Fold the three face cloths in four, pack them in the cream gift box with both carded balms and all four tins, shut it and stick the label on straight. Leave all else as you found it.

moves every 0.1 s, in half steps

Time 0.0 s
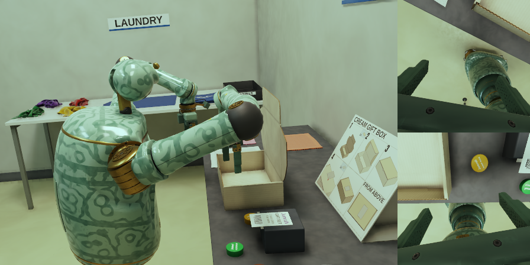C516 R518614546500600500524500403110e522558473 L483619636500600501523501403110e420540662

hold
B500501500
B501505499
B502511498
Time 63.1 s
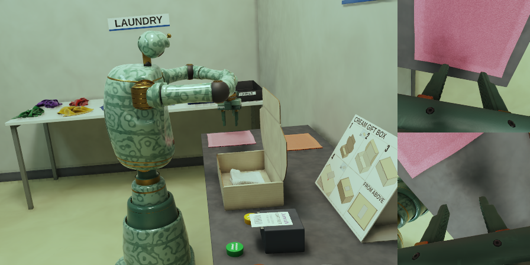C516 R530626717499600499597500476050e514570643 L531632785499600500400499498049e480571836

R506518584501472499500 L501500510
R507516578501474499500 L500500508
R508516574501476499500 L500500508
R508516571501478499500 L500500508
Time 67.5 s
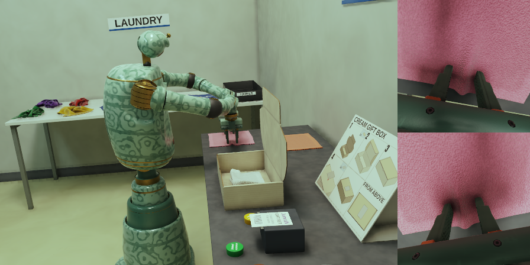C516 R532658743500600500600500502038e508594675 L532659788500600501400500498037e480584834

hold
R500506500500500500494 L499506501500500500494
hold
R499504499499500501494 L499506501501500501493
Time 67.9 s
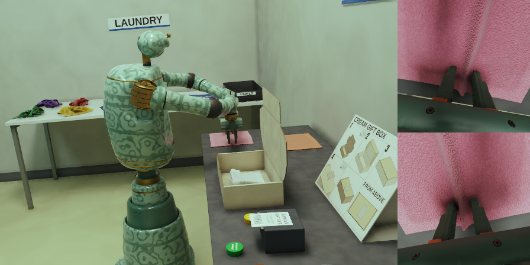C516 R533658743500600500600500502025e508594675 L532659788501600500400501498025e480584834

hold
R501506499500500500493 L499504501500500500494
hold
R500504500500500500493 L500506500500500500493
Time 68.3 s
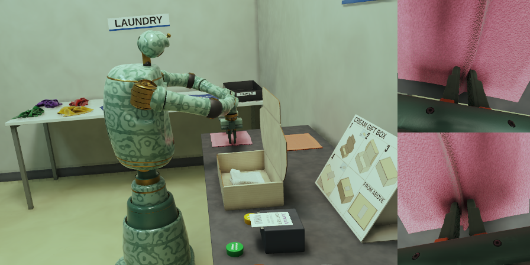C516 R532658743500600500600500502013e508594675 L532659788501600500400501498013e480584834

R500504500500500500493 L500506500499500501493
hold
R501506499
hold
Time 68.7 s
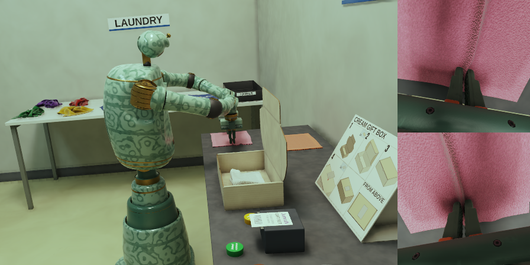C516 R532658743500600500600500503006e508594675 L532659788500600499400500498006e480584834

R501504499500502500490 L500506500501500501490
hold
R501506499
hold
L500504500
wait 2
R501488499499500501500 L500488500
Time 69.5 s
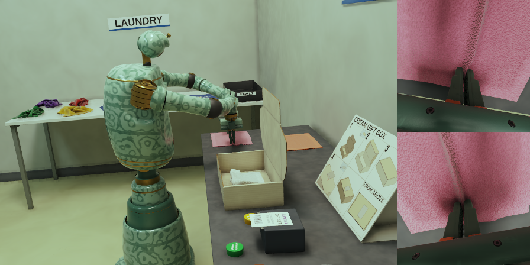C516 R532658743500600501600500502005e508594675 L532659788500600500400500498004e480584834

R501470499 L500470500
R501458499 L501456501
R501454499 L500454500500500500500
R504452499 L501454499
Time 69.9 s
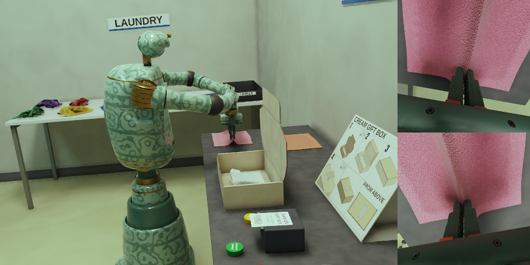C516 R533651743500600500600500502004e509590674 L532651788500600500400500498004e479581835

R504454499 L503454500500500500500
R506450495 L504450496
R509446489 L506444489
R512442481 L511440479
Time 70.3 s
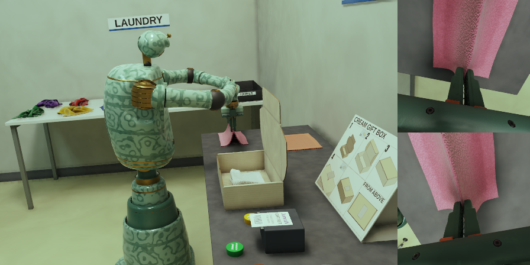C516 R534640742500600500600500502004e511584673 L533641787500600500400500498004e480576836

R515438469 L515438469
R519442461 L519442461
R519450455 L520450457
R520466454 L520466454
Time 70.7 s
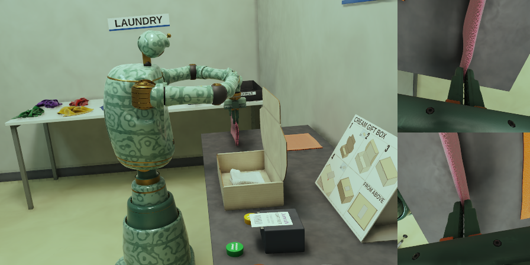C516 R538628735500600500600500502004e514576666 L537629780500600500400500498004e486570831

R520482454 L520482454
R520494451 L522494453
R522498450 L523498451
R522500450 L522500450
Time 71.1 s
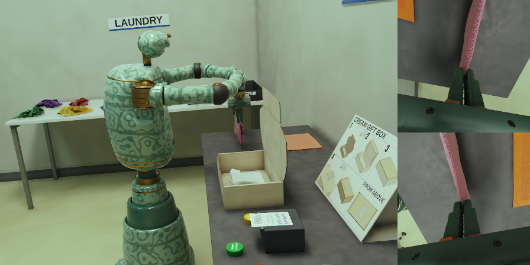C516 R543626725500600500600500502004e515575657 L542627770500600500400500498004e493569823

R522502447 L521500448
R522502447 L521500448
R522500447 L522500447
R521500448499500501500 L521500448
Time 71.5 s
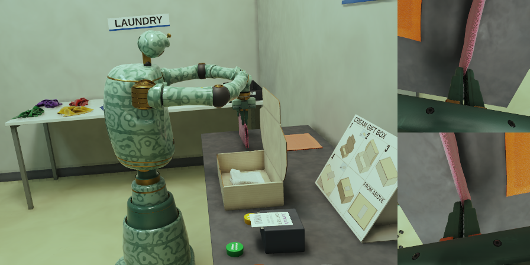C516 R548626713500600500600500502004e515576649 L546627759500600500400500498004e500569814

R519500450 L519500450
R519500453 L519502453
R519502453 L519502453
R517502454 L517500454
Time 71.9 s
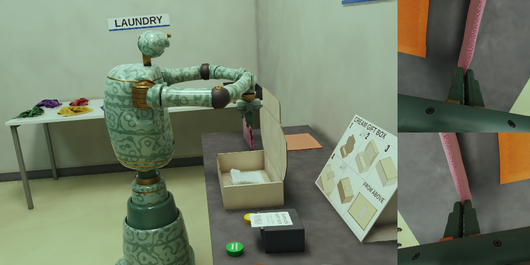C516 R552627703499600500600501502004e514577641 L551627748500600500400500498004e505569804

R516500458 L517500457
R510500472 L511500474
L502500490
hold
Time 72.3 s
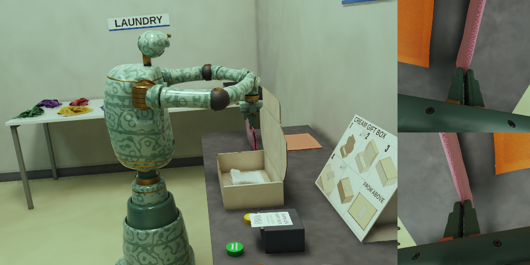C516 R554627697499600500600501502004e513577637 L553627742500600500400500498004e507569798

hold
hold
hold
hold
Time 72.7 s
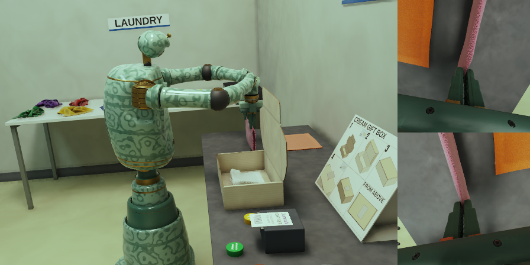C516 R554627697499600500600501502004e513577638 L553627742500600500400500498004e507569798

R490504501500500497500 L493504501501500499500
R483510499502500496500 L484510501500500497500
R479514498500500494500 L479514498499502496500
R479516498500500494500 L479516498500502494500
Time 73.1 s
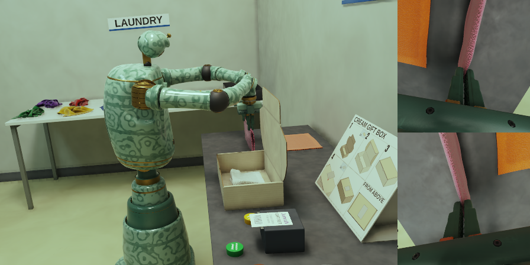C516 R552629697502600500600498502004e513578635 L551629742502600500400502498004e506570800

R477518499500500494500 L479516501502500496500
R477518499502500493500 L479518501500500494500
R477518499500500492500 L477520499500500492500
R475520499499500490500 L476520500502500490500
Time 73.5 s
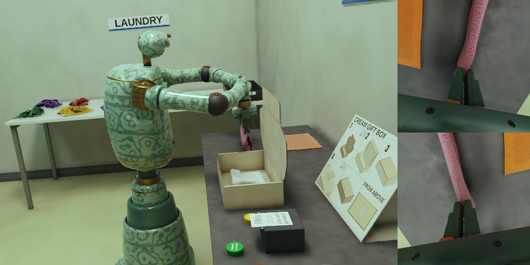C516 R547633697508600500600492502004e511581631 L546633742507600500400507499004e505572803

R475522499500500489500 L474522502500500489500
R475522499502498487500 L475522499499500487500
R475524499501498486500 L473524497499500487500
R472524499499500487500 L472526499502500487500
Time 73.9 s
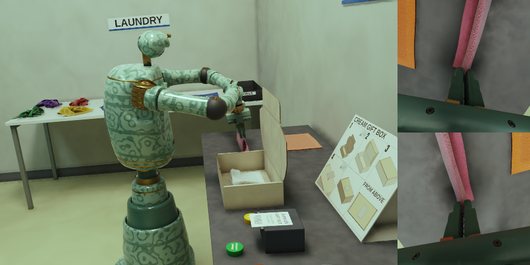C516 R542638697517599501599483502004e509585627 L541638742516599500401516499004e503575807

R472526499499500487500 L472526502502500487500
R472526499501500486500 L472524502501500486500
R472526499501500486500 L472526499501500486500
R472524499501500486500e489528491 L472526499501500486500
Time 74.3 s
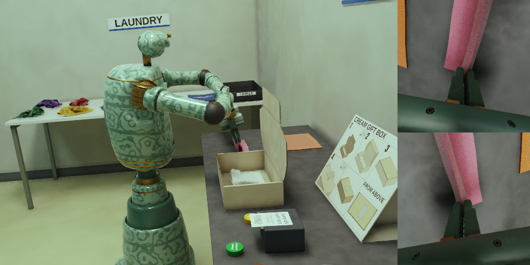C516 R536644697526597501596474502004e508589625 L535644742525597501403525499004e502579810

R475522499501500486500 L473524500501500486500
R475522499499500487500 L474524502501500486500
R475522499500500489500 L476522500502500487500
R476522500500500489500 L476520500500500489500
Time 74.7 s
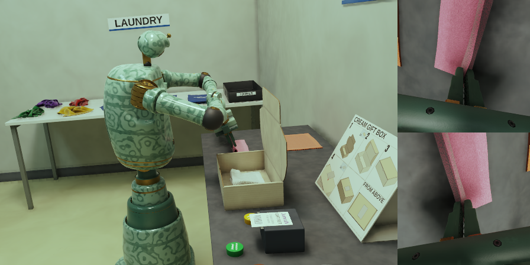C516 R531648697535594501594465502004e506594624 L530649742535594501406535499004e500583811

R477520499500500489500 L477518499500500489500
R479518501500500489500 L480518499500500489500
R480518499499500490500 L480520499502500490500
R480516499499500490500 L482518501502500490500
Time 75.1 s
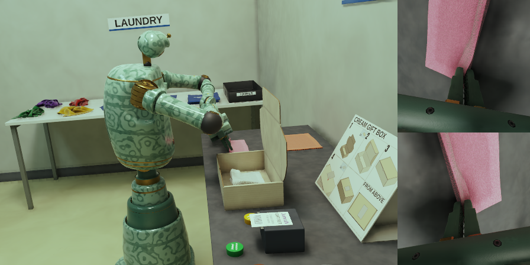C516 R526653697542591501591458502004e504598623 L526653741542591501409542499004e499586811

R482516498499500490500 L482516501500500492500
R483514499500500492500 L483512499500500492500
R489508500 L490508501
L496504501500500497500
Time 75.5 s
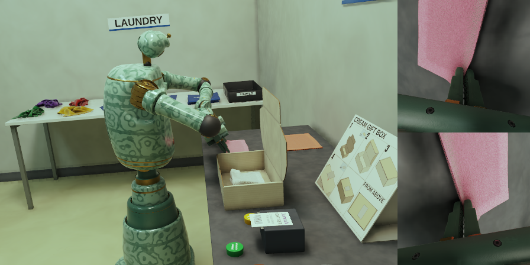C516 R523656697547588501588453502004e503601624 L522656741546589501411546499004e499590811

hold
hold
R499498499500500500510 L500496500500500500510
R499496499500500500518 L497494500500500500518
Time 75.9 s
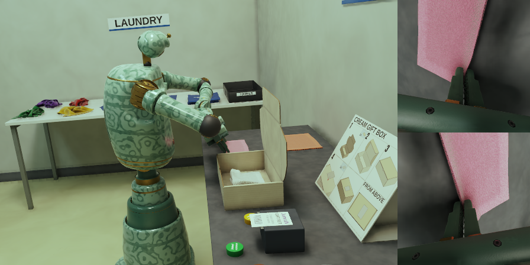C516 R523656697547588501588453502012e503601624 L522656742546589501411547499009e499590811

hold
R497496500 L497496500
hold
hold
